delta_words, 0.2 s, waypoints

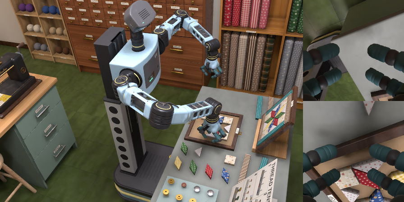R 190 1198 1088, 1 100 0, -72 1 69, 34, tips 19 -25 110, 19 25 110, -19 26 110, -19 -25 110. L 259 1165 1572, 0 100 0, 71 0 -71, 30, tips 19 23 109, 19 -23 109, -19 -23 109, -19 24 110. Base. Camera 1250, -6 64 76, 100 10 0

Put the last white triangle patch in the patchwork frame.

R left 51 down 3 near 31 ccw 17 tipleft 1 open 1t500500500i500500500m500500500r500500500 L right 0 tipaway 0 open 1t500500500i500500500m500500500r500500500 B500500500
